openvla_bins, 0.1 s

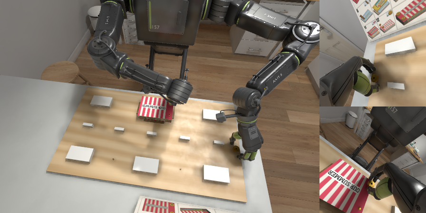R 49 -29 701, -3 54 84, 9 -84 54, 17, tips 15 31 124, 24 62 124, 6 64 125, -10 43 56, -21 41 51. L 300 166 622, -2 54 84, -38 -78 49, 40, tips 15 -19 124, 24 -74 125, 6 -74 125, -10 -40 66, -22 -39 60. Base. Camera 636, 2 -54 -84

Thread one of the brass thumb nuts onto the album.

128 129 129 128 128 128 6 128 128 128 128 128 128 128 128 128 128 128 128 128 128 128 128 128 128 128 128 128 106 128 128 128 128 128 128 128 128 128 128 128 128 128 128 128 128 128 128
